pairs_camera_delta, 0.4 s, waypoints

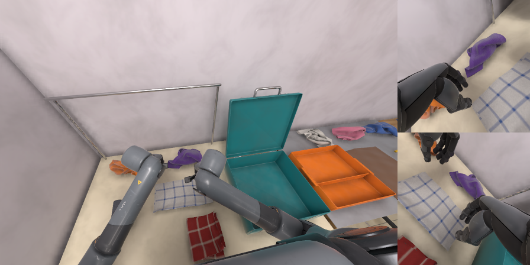R 16 224 597, 11 87 48, -32 -42 85, 28, tips 17 25 123, 26 69 124, 6 69 125, -15 69 121. L -189 189 630, 0 83 55, 2 55 -83, 27, tips 17 -25 124, 25 -69 125, 6 -69 125, -15 -69 121. Base. Head -10 45. Camera 682, 0 -71 -71

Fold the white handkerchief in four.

R: position x=-2 y=-4 z=+1 rotation rx=-2.1 ry=-0.2 rz=-1.0 grip=+1 thumb thumb_x=+0 thumb_y=+0 thumb_z=+0 index index_x=+0 index_y=+0 index_z=+0 middle middle_x=+0 middle_y=+0 middle_z=+0 ring ring_x=+0 ring_y=+0 ring_z=+0 | L: position x=-1 y=-8 z=+5 rotation rx=-2.0 ry=+0.4 rz=+0.4 thumb thumb_x=+0 thumb_y=+0 thumb_z=+0 index index_x=+0 index_y=+0 index_z=+0 middle middle_x=+0 middle_y=+0 middle_z=+0 ring ring_x=+0 ring_y=+0 ring_z=+0 | base forward=+0 left=+0 turn_left=+0.0
